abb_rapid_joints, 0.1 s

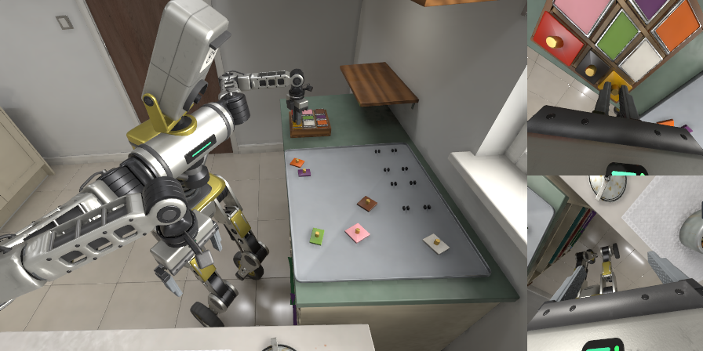R joints 130 65 -106 126 -64 97 -119, 319 -245 241, 0 0 -100, 0 -100 0, 110. L joints 100 140 -97 108 83 -91 32, 77 595 74, 0 0 -100, 89 -45 0, 16. Torso joints 412. Base. Camera 634 -375 753, -47 57 -67, 82 57 -8
T_ROB_R: MoveAbsJ [130.3,64.7,-105.8,125.9,-64.1,97.3,-119.5], vmax, fine, tool0;
T_ROB_R: g_MoveTo 110.0;
T_ROB_L: MoveAbsJ [99.9,139.6,-97.3,108.4,82.5,-91.3,32.4], vmax, fine, tool0;
T_ROB_L: g_MoveTo 16.4;
Set_torso [411.9];
Set_base [0.0,0.0,0.0];

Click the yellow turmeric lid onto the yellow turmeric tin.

T_ROB_R: MoveAbsJ [130.5,64.7,-105.7,125.9,-64.0,97.3,-119.5], vmax, fine, tool0;
T_ROB_L: MoveAbsJ [100.5,139.8,-97.1,108.4,82.6,-92.0,32.2], vmax, fine, tool0;
T_ROB_L: g_MoveTo 27.7;
Set_base [0.0,-0.1,0.0];
